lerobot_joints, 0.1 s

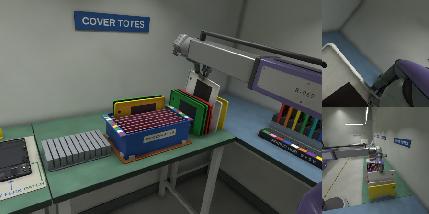R joints 5 93 303 -52 -94 81, 818 -229 263, -12 -25 -96, -2 -97 26, 0, tips 15 43 120, 23 58 122, 6 55 122, -8 29 64, -17 31 57. Torso joints 691. Base. Camera 51 597 539, 74 -55 -38, -57 -82 9
{"j1.pos": 5.2, "j2.pos": 92.8, "j3.pos": 303.0, "j4.pos": -52.3, "j5.pos": -94.1, "j6.pos": 81.4, "grip.pos": 0, "thumb_x.pos": 15.1, "thumb_y.pos": 43.0, "thumb_z.pos": 120.0, "index_x.pos": 22.7, "index_y.pos": 57.6, "index_z.pos": 121.8, "middle_x.pos": 6.2, "middle_y.pos": 55.2, "middle_z.pos": 121.6, "ring_x.pos": -8.2, "ring_y.pos": 29.0, "ring_z.pos": 64.3, "little_x.pos": -17.3, "little_y.pos": 30.6, "little_z.pos": 56.6, "t1.pos": 691.1, "forward.pos": 0.0, "left.pos": 0.0, "turn_left.pos": 0.0}

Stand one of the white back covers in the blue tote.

{"j1.pos": 5.2, "j2.pos": 96.9, "j3.pos": 306.4, "j4.pos": -52.6, "j5.pos": -96.1, "j6.pos": 77.9, "grip.pos": 0, "thumb_x.pos": 15.0, "thumb_y.pos": 52.0, "thumb_z.pos": 116.0, "index_x.pos": 22.5, "index_y.pos": 53.9, "index_z.pos": 120.9, "middle_x.pos": 5.8, "middle_y.pos": 48.5, "middle_z.pos": 118.4, "ring_x.pos": -8.7, "ring_y.pos": 29.4, "ring_z.pos": 62.9, "little_x.pos": -16.5, "little_y.pos": 31.1, "little_z.pos": 57.9, "t1.pos": 691.0, "forward.pos": 0.0, "left.pos": -0.2, "turn_left.pos": 0.0}
